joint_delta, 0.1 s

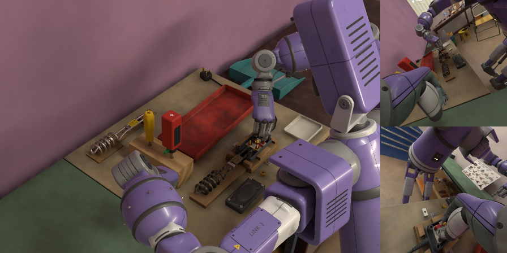R joints 132 39 -109 100 135 -73 -90, 412 -80 921, 0 0 -100, -75 66 0, 9, tips 15 30 125, 15 63 125, 6 43 75, -10 41 66. L joints 109 106 -74 119 126 -73 -59, 329 359 982, 0 0 -100, -36 93 0, 0, tips 21 -44 80, 17 -46 124, 6 -44 75, -10 -40 66. Torso joints 376. Base. Camera -335 856 1926, 58 -50 -64, -64 -77 2

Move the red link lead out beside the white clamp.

R495498484499496516488501t500501500i500500500m500500500r500500500 Lt500500499i499499501m500500501r500500501
